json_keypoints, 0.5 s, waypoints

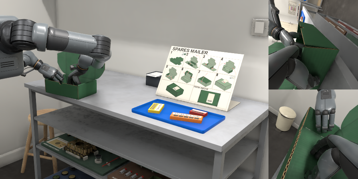R 509 10 821, 1 -5 -100, 14 99 -5, 44, tips 17 17 124, 26 78 125, 6 77 124, -15 77 121. L 504 159 835, 63 2 -78, -11 99 -7, 17, tips 16 -29 123, 25 -63 124, 6 -62 123, -14 -59 121. Base. Camera -569 -1278 1307, 75 60 -28, 63 -78 2
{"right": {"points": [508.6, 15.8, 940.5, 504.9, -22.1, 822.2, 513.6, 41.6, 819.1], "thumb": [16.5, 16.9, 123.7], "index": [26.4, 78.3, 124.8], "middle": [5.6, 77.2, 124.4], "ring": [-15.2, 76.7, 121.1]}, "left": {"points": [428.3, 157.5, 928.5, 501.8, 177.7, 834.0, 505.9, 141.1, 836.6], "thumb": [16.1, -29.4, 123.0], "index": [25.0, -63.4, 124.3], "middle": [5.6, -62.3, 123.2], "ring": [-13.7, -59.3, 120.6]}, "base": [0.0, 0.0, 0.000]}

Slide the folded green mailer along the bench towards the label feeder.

{"right": {"points": [507.1, 16.4, 930.2, 503.6, -25.3, 812.9, 512.2, 40.3, 808.1], "thumb": [16.5, 17.7, 123.6], "index": [26.4, 82.2, 125.8], "middle": [5.6, 76.9, 125.0], "ring": [-14.9, 76.1, 120.9]}, "left": {"points": [431.0, 158.1, 925.4, 504.3, 170.6, 830.7, 506.6, 150.7, 832.0], "thumb": [21.8, -59.5, 111.0], "index": [24.0, -44.8, 117.3], "middle": [5.6, -54.7, 120.2], "ring": [-13.8, -56.1, 119.6]}}
